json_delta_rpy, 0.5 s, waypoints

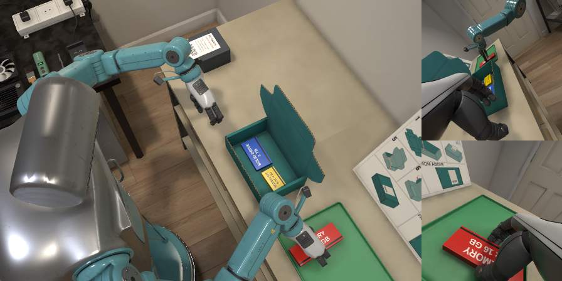R 562 -291 26, 34 2 -94, 7 -100 0, 49, tips 15 14 124, 21 78 125, 4 78 125. L 459 186 113, 3 -10 -99, -28 95 -11, 48, tips 15 -16 124, 21 -78 125, 4 -78 125. Base. Camera 232 -436 1209, 16 43 -89, 89 -44 -6

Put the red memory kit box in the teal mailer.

{"right": {"position": {"x": -12.5, "y": 41.7, "z": 61.4}, "rotation": {"roll": -0.1, "pitch": -0.2, "yaw": 15.9}, "grip": 0.37, "thumb": {"thumb_x": 0.3, "thumb_y": 7.5, "thumb_z": -0.9}, "index": {"index_x": 0.3, "index_y": -5.0, "index_z": -1.0}, "middle": {"middle_x": 0.2, "middle_y": -3.9, "middle_z": -0.7}}, "left": {"position": {"x": 0.2, "y": -0.1, "z": 0.4}, "thumb": {"thumb_x": 0.2, "thumb_y": 0.0, "thumb_z": 0.0}, "index": {"index_x": -0.5, "index_y": -0.9, "index_z": 0.6}, "middle": {"middle_x": 0.0, "middle_y": -0.6, "middle_z": 0.7}}, "base": {"forward": 0.0, "left": 0.1, "turn_left": 0.0}}
